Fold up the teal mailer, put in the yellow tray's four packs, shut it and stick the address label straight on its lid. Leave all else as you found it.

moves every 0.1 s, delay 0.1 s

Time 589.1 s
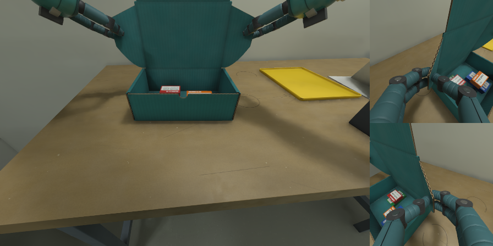C540 R540512354446552567578500563000t500492645i512505646m488509647e620487259 L458510355554553565577500436000t500507644i512494646m488490646e376462264 E500540

R484504493503514502500t500513494i500489495 L514501494504485498500i500512495e506544500
R482504493504513501500 L517501494505486499500
R481504494505511499500 L518501495506488501500
R481505496506509498500t500514493i500488494m500491496 L518501496506491502500m500507497
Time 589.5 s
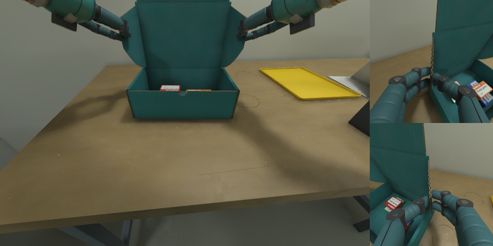C540 R534512351460547578589499546000t500491645i512506646m488506645e615498259 L464510352541548578588501452000t500508644i512493646m488493645e378479264 E500540

R482504498506506497500 L518501498506494503500
R483504499505504495500i500486494m500494498 L517501499506496504500t500487493i500515493m500504498
R486505499505502495500 L514502499506498505500t500486493i500514495m500503499
R489506498505501495500i500486495m500496499 L511502497506499505500
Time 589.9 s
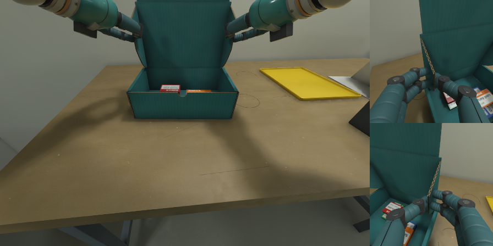C540 R528512349470541586593491536000t500491645i512509646m488504644e607507260 L470510350531542585592509462000t500508645i512489647m488495644e385489267 E500540

R492508494504500494500e496505499 L508505493505500505500
R494511489503498494500 L506507488504501506500
R495514486502497494500 L505511486503502506500t500487493i500519492m500503499e500506497
R496518485502497493500i500482493 L505514485503503506500
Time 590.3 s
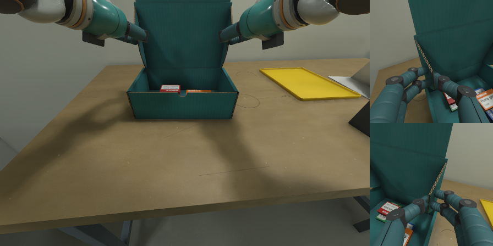C540 R526513347475536590593483533000t500491645i512513647m488504645e604510259 L471512347526536590592518466001t500508645i512486648m488494645e388494267 E500540

R496521484503497492500 L504517484503503507500
R496524484503497492500 L505520483503504508500
R496525485502497492500 L504522485503504508500i500522492m500501500
R496524488502496493500e502506490 L504521489503504507500
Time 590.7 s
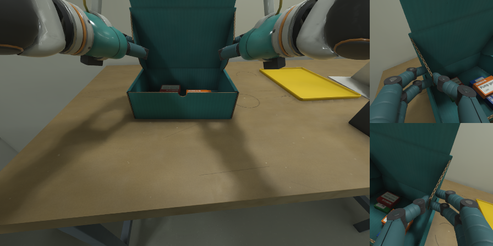C540 R526520340477532592590472532001t500492645i512515648m488505645e605515254 L472518341524533591590528466002t500508645i512483648m488495644e387498264 E500540

R498523491501496493500t500513493m500497498 L503520491502503506500
R499522493501496494500 L501519493501503506500e499504495
R500520494500497495500i500477491m500497499 L500517495500503505500e498501496
R501518496499497496500 L499515496500503504500i500525490m500499500e497501496
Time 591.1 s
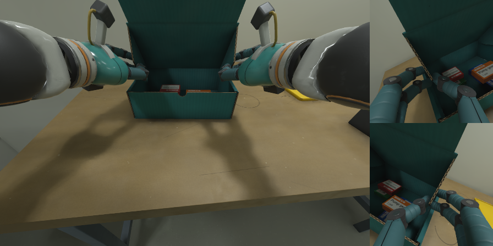C540 R527527336477529593587464533001t500492645i512517648m488505645e606518248 L471526336524530592587536466003t500508645i512482649m488495645e386503260 E500540

R502516497 L498514497
R502514498498498497500 L498511499499502503500
R501509499 L499507500t500489494m500507497
R500507499
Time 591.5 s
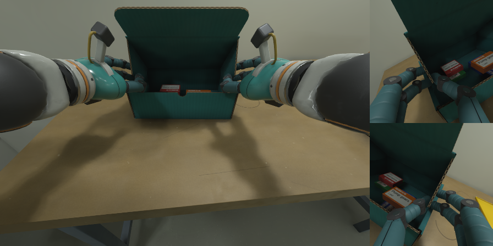C540 R528532334476529593585461535001t500492645i512516647m488505646e608519245 L470530335525529592585539465002t500508645i512483648m488494645e385504258 E500540

Ri500477491m500498499 Li500525490
hold
Li500522492m500504498
Lt500495498i500510497m500501499
L501501501t500501500i500499500m500499500
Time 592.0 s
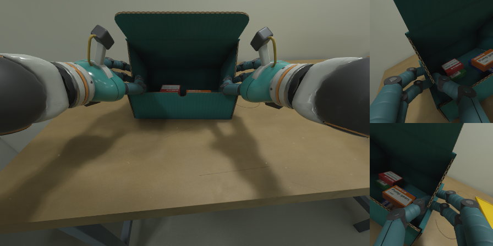C540 R528533334476529593585460535001t500492645i512515647m488505646e608519245 L469531335525530592584540464001t500509645i512484648m488497644e385504257 E500540

L500500501500500500500t500502500i500498500m500498500
L499500501t500503500i500497500m500497500
Ri500477490m500499500 L499498496498500500500t500503500i500497500m500496500
L498495490496501500500t500508500i500494499m500490501
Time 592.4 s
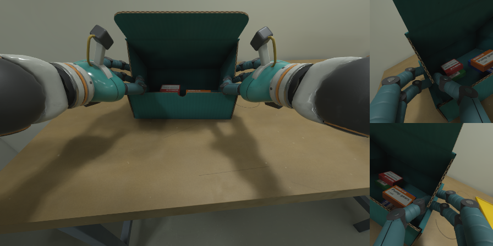C540 R528533334476529592585460535001t500492645i512515647m488504646e608519245 L469531334525529592585539464007t500512645i512481648m488494644e385504257 E500540

L498491487494502499500t500508500m500488502
Ri500476490 L496490487491503499500m500489502
L485488490486506499500i500502499m500494501e477458500
L471486492480508500500t500503500m500496501e467434494
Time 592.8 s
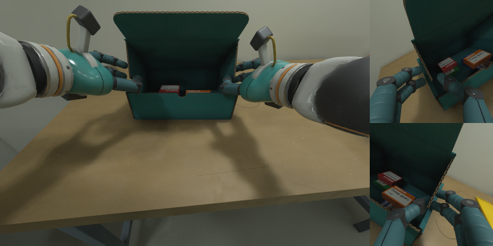C540 R528533334476530592585461535001t500491645i512515647m488504646e608519245 L468527329530539587583534456023t500520646i512476647m488482646e381499257 E500540

L468482495478509500500t500511500i500494500m500489501e471425491
L476480498479509501500t500518500i500485500m500482500e482428494
L482479501481509502500t500518500i500483500m500482500e493437498
Rm500501500 L488475504483509502500
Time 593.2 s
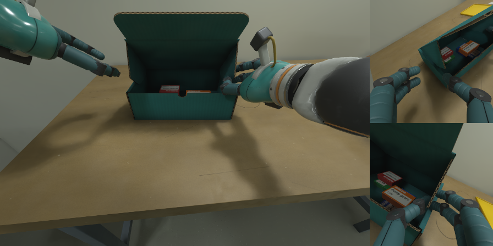C540 R528533334476530592585461535001t500491645i512515647m488504646e608519245 L457520326539563567576519438047t500533646i512469647m488469647e370471254 E500540

L492472505485510502500
L497469505486509503500
Rt500512494i500477490m500491495 L501466505485508504500
L511462506485506505500
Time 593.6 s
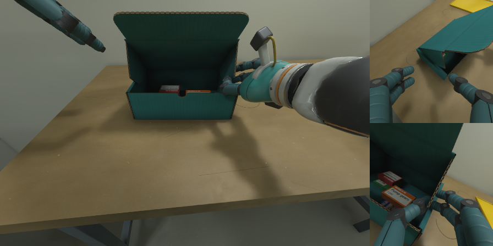C540 R528533334476530592585461535001t500491645i512515647m488505646e608519245 L454508328543577547567508426063t500541646i512460647m488461647e371452255 E500540

Rt500513494i500475489m500493497 L524461508486504506500
L535466509487502509500
L541474510489500511500e547482545
L546486511493505514500e556483544
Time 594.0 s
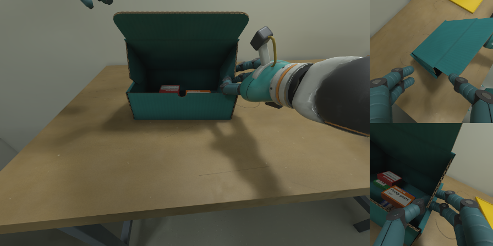C540 R528532334476530592585460535001t500491646i512514647m488503645e608519245 L465493331536589529562500422063t500541646i512460647m488461647e381446268 E500540

L552497513497513518500
L557505514501523521500
L561510514502532523500
L557510513503534522500
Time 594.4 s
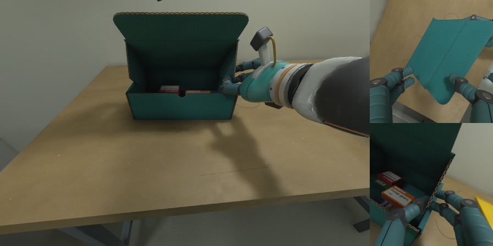C540 R528533334476530592585460535001t500490646i512514647m488503645e608519245 L487492336516597520540512409063t500541646i512460647m488461647e409441286 E500540

L549510511504532519500
L530508507503521512500
L512504503502509505500
L502501501
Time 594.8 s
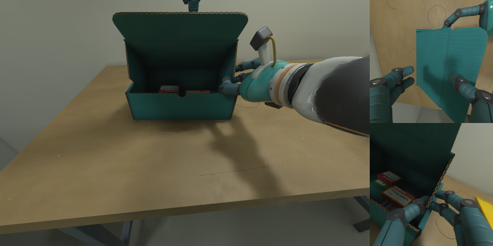C540 R528533334476530592585461535001t500490646i512514647m488503645e607519245 L504496340500598520499520402063t500541646i512460647m488461647e438441292 E500540

hold
Rt500514493i500477490m500495498 L500500500
hold
Ri500476489
L499500501
hold
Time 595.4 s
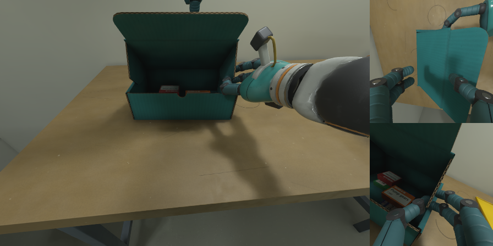C540 R528533334476530592585461535001t500490646i512514647m488503645e608519245 L504496340500598521498521402063t500541646i512460647m488461647e439441292 E500540

hold
L500500499
L499503494e496496499
L498506488
L498509485
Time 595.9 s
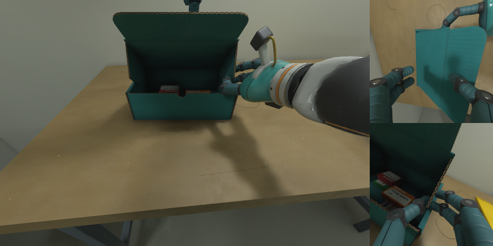C540 R528533334476530592585461535001t500490646i512514647m488503645e608519245 L504496339500598521498521402063t500541646i512460647m488461647e438441292 E500540

L498512486499499500500
L499513489
Ri500477490m500496498 L500515490
L500517493500500500500t500504500
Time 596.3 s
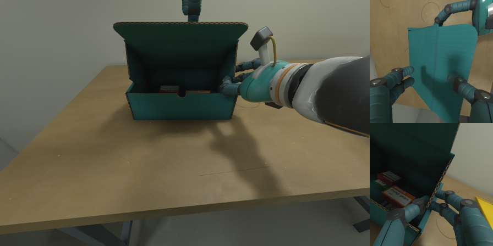C540 R528533334476530592585461535001t500490646i512513647m488503645e608519245 L503501333500598521499521402060t500537645i512460647m488461647e435441292 E500540

L500520495
L500521498t500506501
L500521499501500500500t500507501
L500520501504500500500t500508501
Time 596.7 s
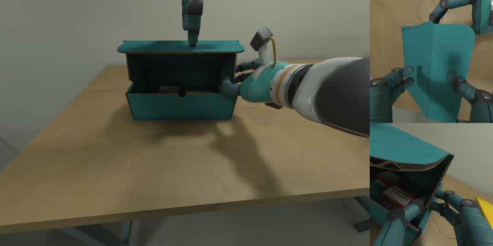C540 R528533334476530592585461535001t500490646i512513647m488503645e608519245 L503507332500598521499521402060t500537645i512460647m488461647e434445293 E500540

L500519503508501500500t500508501
L500516506509500500500t500506501
L500514509508500500500
L500513510506500500500
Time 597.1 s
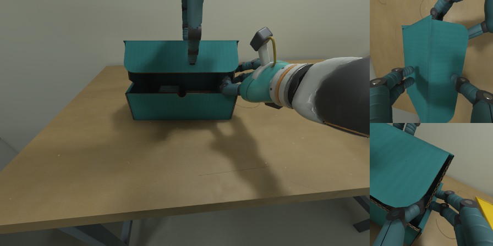C540 R528533334476530592585460535001t500490646i512513647m488503645e608519245 L503513333500595530499530405066t500544646i512460647m488461647e433448293 E500540

L499512511t500498500i500504500m500504500e503504501
L499511513498500500500t500498500i500502500m500502500e506505502
L500511513493500500500t500494500i500504500m500504500
Ri500476489 L499511512489500500500
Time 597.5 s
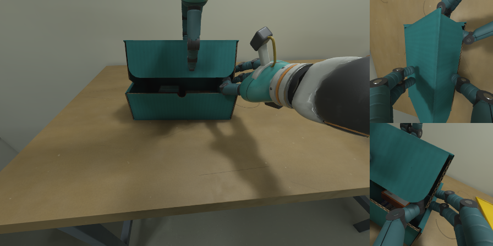C540 R528533334476530592585460535001t500490646i512513647m488503645e608519245 L503517337500596529499529404065t500544646i512462647m488463647e434449294 E500540

L499509511488500500500
L499508509489500500500
L499507507491500500500
L499504505495500500500t500495500i500501500
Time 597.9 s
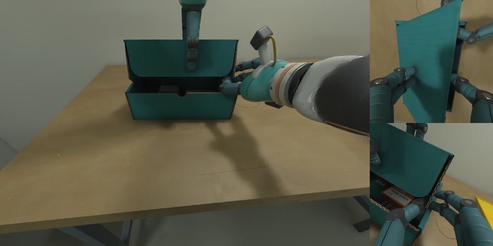C540 R528532334476530592585460535001t500490646i512513647m488503645e608519245 L503520340500599513499513401061t500543646i512464647m488465647e439454294 E500540

L500503503498500500500
hold
Ri500477490m500496499
Rt500511495i500483493m500497499
Rt500504499i500494498m500499500
R500504500t500499500i500501500m500501500
R501503498499500499500t500498500i500502500m500502500
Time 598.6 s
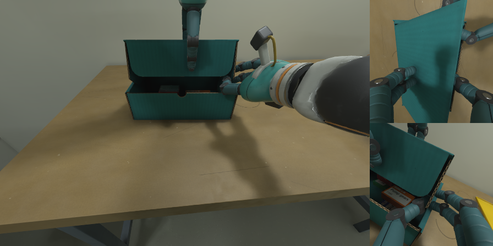C540 R528532334476530592585460535002t500490646i512513647m488503645e608519245 L503520341500600510499510400061t500543646i512464646m488465647e441455295 E500540

R502502494t500497500i500503500m500503500 L499503502
R505500487500500500500t500496499i500503499m500504499
R507498481t500495499m500509500e511498485
R510498477499499501500i500500499m500508501e516494483
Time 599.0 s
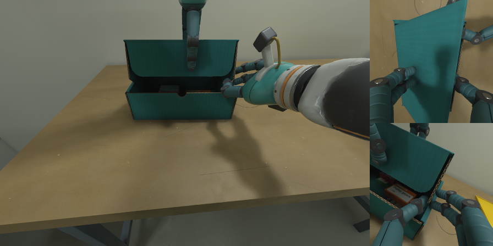C540 R528532331476530592585460535009t500486646i512517647m488507645e609520243 L503520341501600510499510400061t500543646i512464646m488465646e441455295 E500540

R513496477498497502500t500498500i500498500e521489483
R518494483492497503500m500503501e527475491 L500507500503500501500t500493499i500504499m500504499
R523488491486496503500t500501500e532459502 L500509498507500501500
R525483497482496503500e533444509 L499511497509500500500
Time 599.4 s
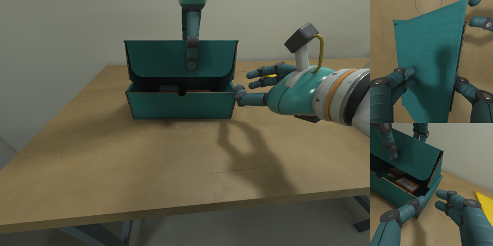C540 R534531321472534590585465540016t500482646i512516647m488514646e618514237 L503521341500599512499512401061t500542646i512464646m488465646e441455295 E500540

R524486498481496503500e529441510 L500514495509500500500
R515488500488498502500e517459506 L500511495510500500500
L500512494509500500500
R500500501499500501500 L500510495
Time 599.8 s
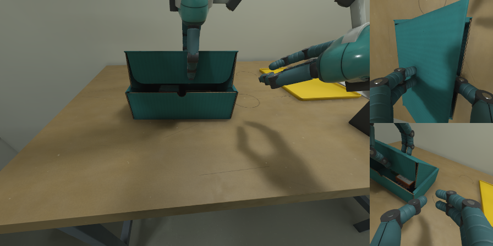C540 R543525320466552578583479551015t500483646i512516647m488515646e629493240 L503525339500597526499526403058t500540645i512465646m488466646e437454294 E500540

L500510494500500500500t500497500m500503500
L500509494496500500500t500499500i500502500m500502500
L500509493492500500500t500501500i500501500m500501500
L500507492489500500500t500501500i500501500m500501500
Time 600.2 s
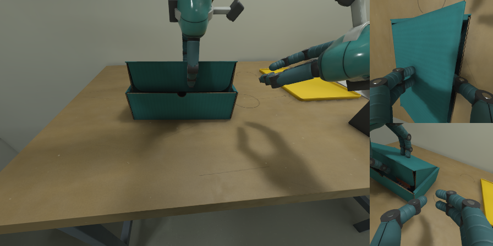C540 R543525320465553578584480551015t500483646i512516647m488515646e629492240 L503528337500596530500530404061t500541645i512462646m488463646e436455294 E500540

L500506492488500500500t500502500i500500499m500500499
L500506492487500500500t500502500i500500499m500501500
L500506492487500500500t500507500i500494500m500494500
L500505492487500500500i500492501m500492501
